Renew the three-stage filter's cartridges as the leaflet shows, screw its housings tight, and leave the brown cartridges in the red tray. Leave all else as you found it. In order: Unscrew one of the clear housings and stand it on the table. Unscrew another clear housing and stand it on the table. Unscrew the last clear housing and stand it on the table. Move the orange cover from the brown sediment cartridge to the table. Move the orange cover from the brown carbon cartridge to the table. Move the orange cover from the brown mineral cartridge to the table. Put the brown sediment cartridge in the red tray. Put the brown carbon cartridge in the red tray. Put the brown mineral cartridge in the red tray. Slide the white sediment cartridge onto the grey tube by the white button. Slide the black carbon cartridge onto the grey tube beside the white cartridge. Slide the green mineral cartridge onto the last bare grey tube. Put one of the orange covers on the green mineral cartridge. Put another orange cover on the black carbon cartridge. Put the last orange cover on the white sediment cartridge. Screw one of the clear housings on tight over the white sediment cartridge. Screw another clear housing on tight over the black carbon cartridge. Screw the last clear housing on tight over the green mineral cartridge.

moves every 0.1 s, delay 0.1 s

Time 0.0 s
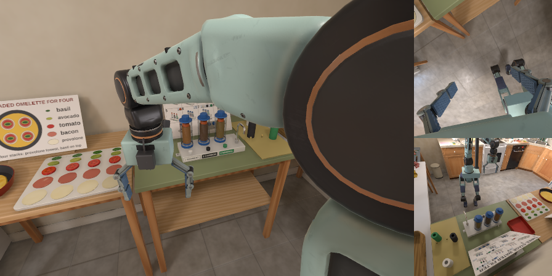C531 R470597337500600501600500506138e525510270 E497531

hold
R500498500
R500493500e500493500
R500486500e500485500
R500480500e500480500
R500476500e500479499
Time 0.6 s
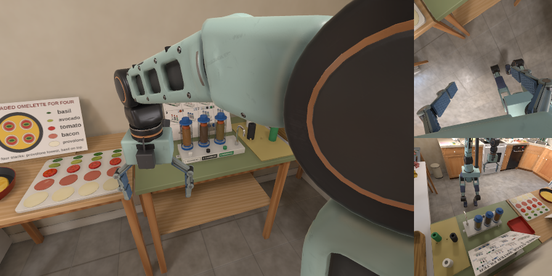C531 R470596337500600501600500506138e525511270 E497531

R500474500e500479499
R500477500e500480500
R500480500e500480501
R500481500e500480501
R500481500e500480500
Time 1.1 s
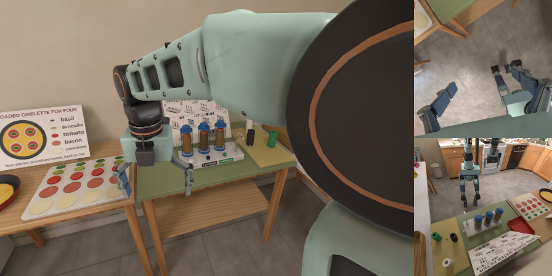C531 R470595337500600501600500506138e525511270 E497531

R500482500e500480500
R500481500e500480500
R500480500e500480500
R500480500e500480500
R500481500e500480500
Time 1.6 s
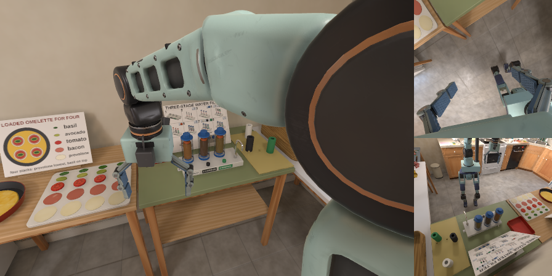C531 R470595337500600501600500506138e525511270 E497531

R500486500e500481501
R500492500e500486501
R500498500
hold
hold
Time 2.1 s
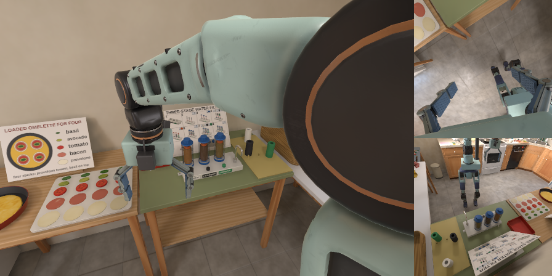C531 R470597337500600501600500506138e525510270 E497531

hold
hold
B502499501
B508498503
B517496506
B527493509
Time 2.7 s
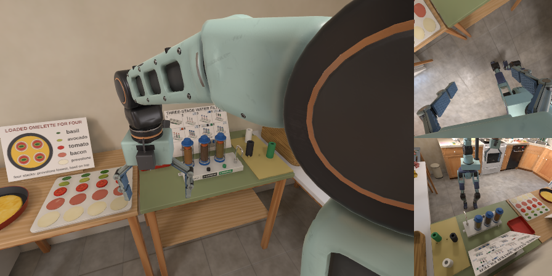C531 R470597337500600501600500506138e525510269 E497531

B535490512
B542488515
B549487518
B555486520
B559485521
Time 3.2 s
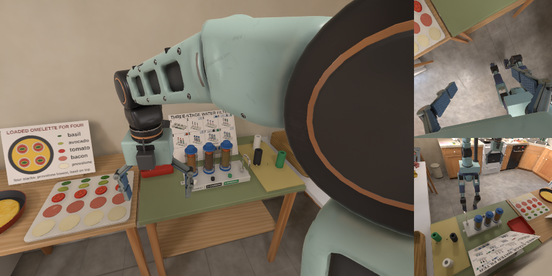C531 R470597337500600501600500506138e525510267 E497531

B562484522
B565483523
B566482523
B567482524
B564483523
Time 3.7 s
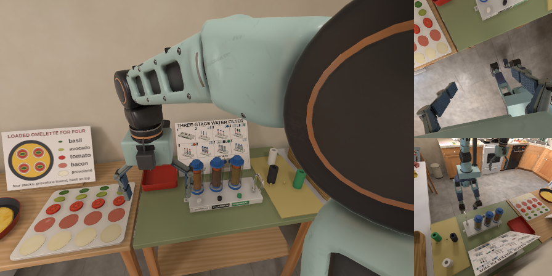C531 R470597337500600501600500506138e524510266 E497531

B561485522
B557486520
B553486519
B546487517
B540489514
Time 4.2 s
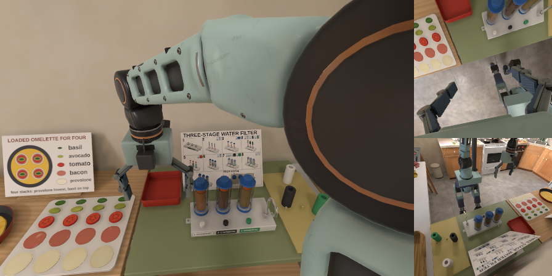C532 R470597336500600500600500506138e525510270 E497531

B531492511
B523494508
B514496505
hold
hold
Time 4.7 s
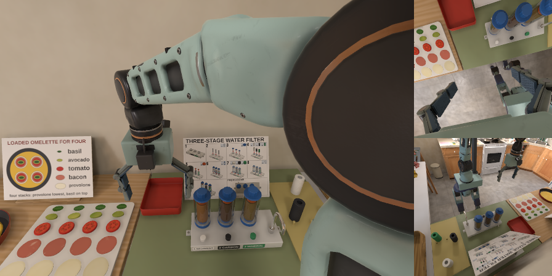C532 R470597336500600500600500506138e525510269 E497531

hold
hold
hold
hold
hold
E495509
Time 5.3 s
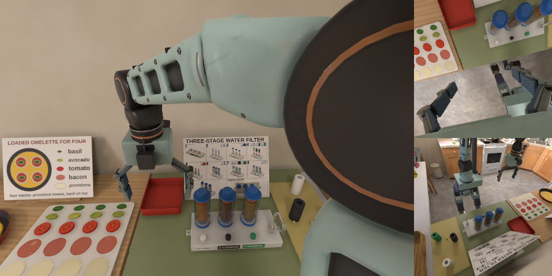C531 R470597337500600501600500506138e525510270 E497531

E482531
E466559
E456576
E459572
E473547
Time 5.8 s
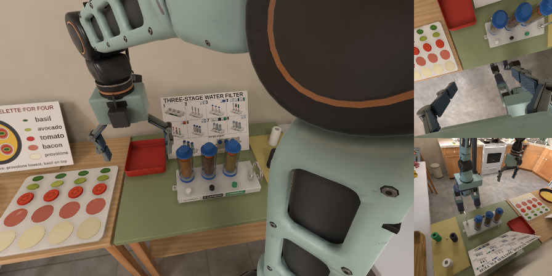C543 R458592334500600501599500517138e520505274 E490542

hold
hold
hold
hold
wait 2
R509504508500513500460
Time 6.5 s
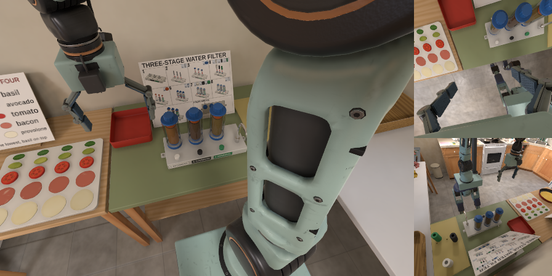C552 R448589331500600501597500526138e516502277 E485552

R519508517500527500460
R528511525500538500460
R532513530500546500460
R535514532500549500460
R535514532500550500460
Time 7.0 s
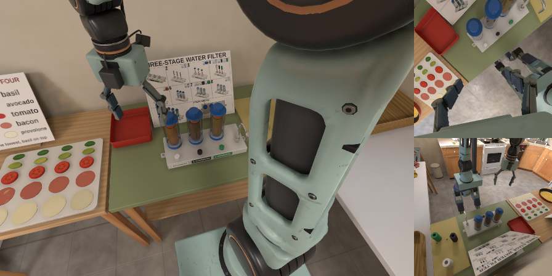C552 R457593339500600500598500481113e517502278 E485552

R535514531500549500462
R534514530500549499500
R535514532500550499500
R535514532501549499500
R535514531501550499500
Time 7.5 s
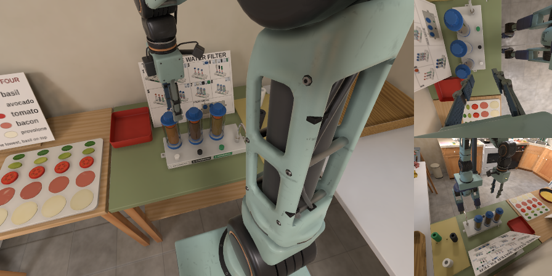C552 R478601358500600499533500406053e517503285 E485552

R534514531501549500500
R534514531501549500500
R534514531500549499500
R534514531500549499500
R534515531501549499500
